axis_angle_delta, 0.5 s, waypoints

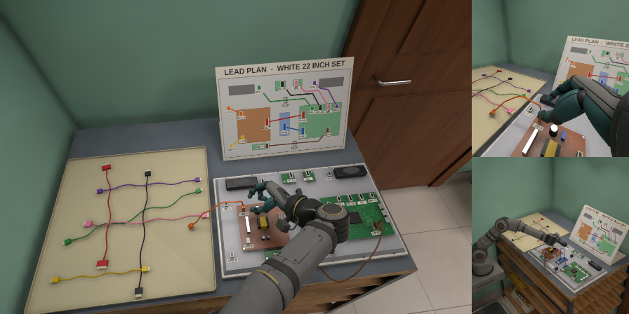R 524 -193 963, 10 66 -75, 98 4 17, 11, tips 13 22 105, 13 56 105, 6 36 62. Base. Camera 208 -112 1601, 58 -7 -81, -12 -99 0

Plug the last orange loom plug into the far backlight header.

position: -3.9 9.2 -2.3; rotation: -0.97 0.03 0.25 24.8; gripper: 1.1; thumb: 0.0 -0.1 0.0; index: 0.0 0.0 0.0; middle: 0.0 0.0 0.0
base: 0.0 0.0 0.0
